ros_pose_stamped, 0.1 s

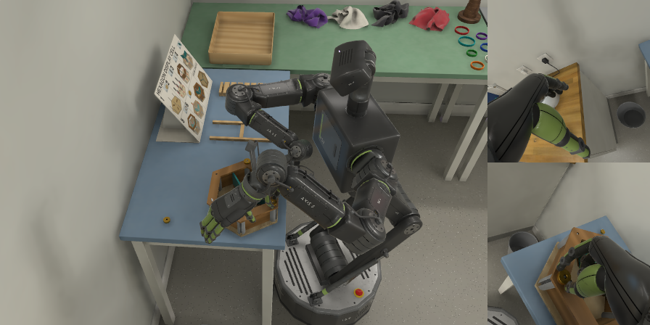R 320 75 964, 0 0 -100, 99 16 0, 2, tips 2 34 125, 30 56 125, 7 45 69, -10 42 62, -22 41 56. L 523 341 1286, -1 0 -100, -100 0 1, 96, tips 15 12 123, 21 -106 124, 4 -106 125, -13 -107 122, -28 -104 102. Base. Camera 621 955 2207, -15 -65 -75, -97 26 -3
right_pose: {position: {x: 0.3205, y: 0.0748, z: 0.9636}, orientation: {x: -0.646, y: -0.763, z: 0.000, w: 0.003}}
right_gripper: {position: 0.0018}
right_thumb: {thumb_x: 0.0016, thumb_y: 0.0338, thumb_z: 0.1248}
right_index: {index_x: 0.0297, index_y: 0.0563, index_z: 0.1253}
right_middle: {middle_x: 0.0070, middle_y: 0.0448, middle_z: 0.0688}
right_ring: {ring_x: -0.0097, ring_y: 0.0417, ring_z: 0.0617}
right_little: {little_x: -0.0219, little_y: 0.0408, little_z: 0.0555}
left_pose: {position: {x: 0.5234, y: 0.3413, z: 1.2863}, orientation: {x: 0.707, y: -0.707, z: -0.005, w: 0.004}}
left_gripper: {position: 0.0960}
left_thumb: {thumb_x: 0.0151, thumb_y: 0.0120, thumb_z: 0.1231}
left_index: {index_x: 0.0211, index_y: -0.1057, index_z: 0.1242}
left_middle: {middle_x: 0.0040, middle_y: -0.1062, middle_z: 0.1253}
left_ring: {ring_x: -0.0125, ring_y: -0.1069, ring_z: 0.1215}
left_little: {little_x: -0.0281, little_y: -0.1044, little_z: 0.1022}
base: {forward: 0.0000, left: 0.0000, turn_left: 0.000}

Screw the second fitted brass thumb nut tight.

right_pose: {position: {x: 0.3205, y: 0.0749, z: 0.9636}, orientation: {x: -0.647, y: -0.763, z: -0.001, w: 0.003}}
right_gripper: {position: 0.0000}
right_thumb: {thumb_x: 0.0156, thumb_y: 0.0428, thumb_z: 0.1238}
right_index: {index_x: 0.0227, index_y: 0.0443, index_z: 0.1203}
right_middle: {middle_x: 0.0069, middle_y: 0.0447, middle_z: 0.0688}
right_ring: {ring_x: -0.0097, ring_y: 0.0417, ring_z: 0.0611}
right_little: {little_x: -0.0217, little_y: 0.0408, little_z: 0.0556}
left_pose: {position: {x: 0.5233, y: 0.3413, z: 1.2863}, orientation: {x: 0.707, y: -0.707, z: -0.005, w: 0.004}}
